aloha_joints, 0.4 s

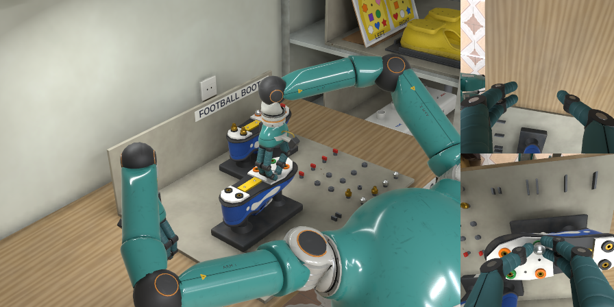R joints 158 37 -101 83 -50 84 148, 470 49 172, 0 0 -100, -23 97 -1, 11, tips 0 -14 145, 12 13 146, -12 15 146. L joints 141 122 -83 114 -68 112 49, 349 458 177, 0 -1 -100, 91 41 0, 62, tips 0 40 145, 12 -39 146, -12 -39 147. Torso joints 332. Base. Camera -741 850 1076, 76 -42 -50, -51 -86 -5
[2.469, 2.137, -1.445, 1.983, -1.182, 1.958, 0.856, 0.49, 0.000, 0.040, 0.145, 0.012, -0.039, 0.146, -0.012, -0.039, 0.147, 2.759, 0.646, -1.755, 1.453, -0.875, 1.461, 2.576, 0.08, 0.000, -0.014, 0.145, 0.012, 0.013, 0.146, -0.012, 0.015, 0.146, 0.332, 0.000, 0.000, 0.000]

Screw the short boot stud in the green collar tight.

[2.468, 2.138, -1.447, 1.985, -1.182, 1.956, 0.856, 0.50, 0.000, 0.041, 0.145, 0.012, -0.039, 0.146, -0.012, -0.039, 0.147, 2.664, 0.651, -1.617, 1.442, -0.978, 1.539, 1.787, 0.15, 0.000, -0.018, 0.145, 0.012, 0.017, 0.146, -0.012, 0.018, 0.146, 0.333, 0.000, 0.000, 0.000]
